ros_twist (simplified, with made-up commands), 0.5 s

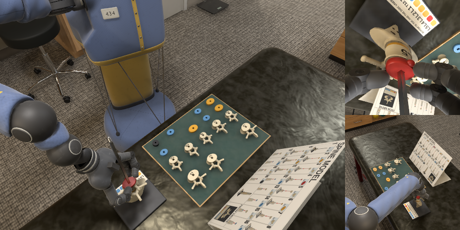R 776 -202 835, 13 43 -89, -86 50 12, 28, tips 0 -29 159, 15 23 160, -15 21 159. Base. Camera 1097 -185 1551, -56 23 -79, 41 91 -3

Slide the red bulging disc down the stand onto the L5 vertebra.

twist: {linear: {x: 0.001, y: 0.000, z: 0.000}, angular: {x: 0.00, y: 0.00, z: 0.00}}
gripper: {position: 0.031}
thumb: {thumb_x: 0.000, thumb_y: -0.013, thumb_z: 0.003}
index: {index_x: 0.000, index_y: 0.008, index_z: 0.002}
middle: {middle_x: 0.000, middle_y: 0.005, middle_z: 0.000}
cmd_vel: {linear: {x: 0.000, y: 0.000}, angular: {z: 0.000}}
